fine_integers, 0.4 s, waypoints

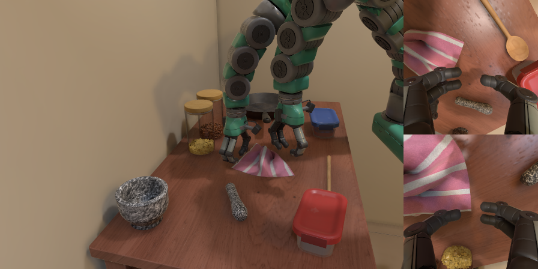R 622 -64 45, -1 0 -100, 53 85 -1, 30, tips 0 -24 129, 12 23 131, -12 23 131. L 480 6 105, -1 0 -100, -49 87 1, 29, tips 0 24 129, 12 -22 131, -12 -22 131. Camera 607 798 520, 13 -90 -41, -99 -11 -6
62156,-6445,4467,-8601,-30154,74,3000,0,-2414,12931,1151,2296,13057,-1152,2296,13056,47988,628,10541,8018,-30330,-78,2943,0,2406,12944,1152,-2248,13069,-1152,-2248,13069

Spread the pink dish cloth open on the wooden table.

62173,-6319,3531,-8591,-30173,39,2950,0,-2378,12942,1151,2310,13048,-1151,2310,13048,46909,-2955,3538,2701,-31289,5,2947,0,2421,12960,1152,-2201,13024,-1151,-2201,13024
